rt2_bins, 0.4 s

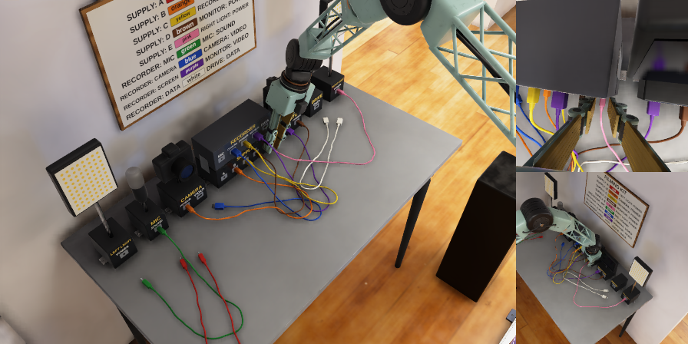R 1005 -96 56, 17 24 -96, 0 -97 -24, 28. Base. Camera 211 726 1168, 49 -46 -74, -72 -69 -4

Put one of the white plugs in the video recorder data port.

0 124 126 140 128 128 127 215 128 128 128
